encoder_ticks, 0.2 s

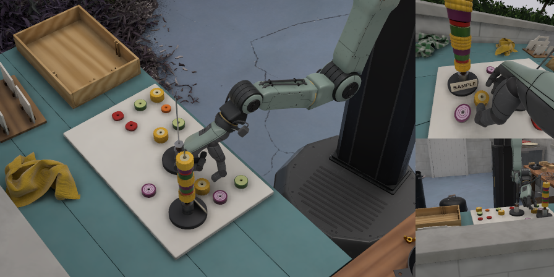R joints 19 10 104 -1 -71 39, 657 -163 801, 32 27 -91, 65 -76 0, 33, tips 21 20 134, 21 92 135, 8 52 90, -14 49 80. Torso joints 576. Camera 1543 618 2275, -51 -43 -74, -64 77 -1
2267,2163,3231,2037,1243,2491,33,21,20,134,21,92,135,8,52,90,-14,49,80,576

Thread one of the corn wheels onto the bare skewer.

2259,2157,3201,2030,1281,2501,29,22,24,129,22,88,130,8,52,90,-14,49,79,576
